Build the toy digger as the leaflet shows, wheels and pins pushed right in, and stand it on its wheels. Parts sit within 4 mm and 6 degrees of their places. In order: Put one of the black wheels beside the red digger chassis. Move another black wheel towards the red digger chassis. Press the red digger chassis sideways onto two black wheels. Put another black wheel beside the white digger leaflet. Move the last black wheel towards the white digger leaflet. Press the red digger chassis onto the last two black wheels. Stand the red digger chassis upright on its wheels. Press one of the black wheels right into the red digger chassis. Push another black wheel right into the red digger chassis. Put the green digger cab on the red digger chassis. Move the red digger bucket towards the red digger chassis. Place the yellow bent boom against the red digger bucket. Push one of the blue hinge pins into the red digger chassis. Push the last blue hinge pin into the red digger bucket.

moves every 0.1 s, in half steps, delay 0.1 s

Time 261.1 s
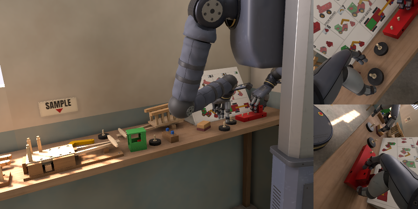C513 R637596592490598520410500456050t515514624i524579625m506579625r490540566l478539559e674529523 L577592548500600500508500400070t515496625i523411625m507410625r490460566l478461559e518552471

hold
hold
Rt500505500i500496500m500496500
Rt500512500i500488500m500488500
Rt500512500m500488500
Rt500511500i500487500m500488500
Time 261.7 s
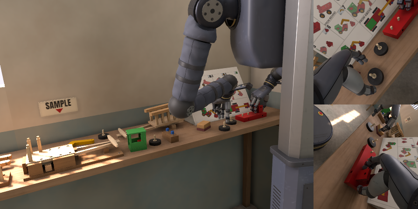C513 R637596592490597520410500456035t515522624i524573626m506571626r490540566l478539559e674528523 L577592548500600500508500400070t515496625i523411625m507410625r490460566l478461559e518552471

Rt500505500i500494500m500495500
Rt500497500i500494500m500500499
Rt501516495i499492497m500491496r500500498l501501499
Rt503533488i498484495m499483493r500500497l501501498
R503498501t505544479i497479492m499479490r500500497l501500497 L501496502
R503474501i497479492m499479490r500500497l500500497 L507476508504500500500e502498512
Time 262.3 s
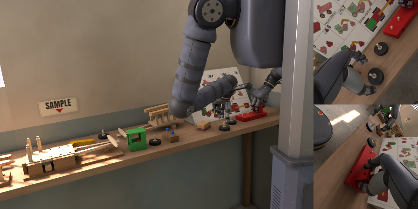C513 R637596592490597520410500456024t515526624i524565625m506565625r490540564l479540558e674529523 L577592548500600500508500400070t515496625i523411625m507410625r490460566l478461559e518552471

R499448498500502500500t505543479i496478492m499478490r500500497 L514450517510498501500e507498521
R496444484499514507500r500500497l500500498 L518428524514498501500
R495454469499524514500t505541480r500500497l501501498 L521418527514500501500
R493466463498528517500t505540481i498477491r500500497l501501498 L521418527514500501500
R492476464499530519500t505538482m501478490r500501497l500501498 L520424524512498501500
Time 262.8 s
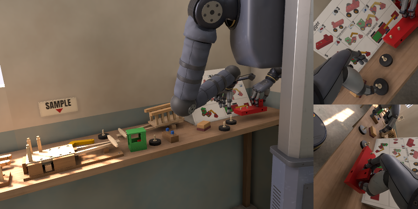C513 R636585588487597521406494467023t515528624i522566626m504566626r490540560l479540554e684533513 L581575555499599510508510401070t515496625i523411625m507410625r490460566l478461559e522552478

R489482463497532520500t504538483i498478492m501479490l500500498 L513442520510498501500
R491482462496532518500t504537484i497479493l500501498 L508460514507500501500
R491482462498530517500t504536485i497480493m499480491r499501499l500501499 L504480507504500500500
R491482462499530519500t504535485 L501494502
R493482463497532520500t503534486i498481493m499481491r499501499
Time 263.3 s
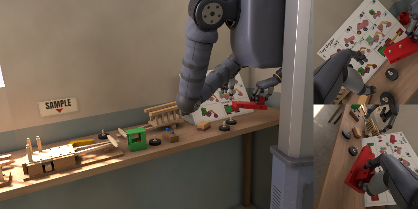C513 R633580578477594524403478496023t515527624i523566626m506566626r490541557l479541551e692540494 L584563559498598517509517402070t515496625i523411625m507410625r490460566l478461559e526551483

R493482463496532518500r500501499
R492484461498530517500t503533486
R491484462499530519500t503534486r500501499
R491482462499532519500t504535485i498480493
R491482462498530517500t504537484m501480491
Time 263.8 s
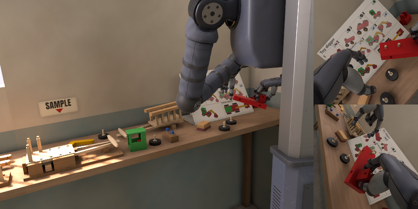C513 R631575568469590530411461526023t515527624i523566626m504566626r490543556l478542551e694544474 L584563559499598517509517402070t515496625i523411625m507410625r490460566l478461559e526551483

R491484462498530517500i498479492
R491484462499532519500
R490482460499530519500i498480492
R490482460498530517500t504536485i497481493e460510422
R490484465498530517500
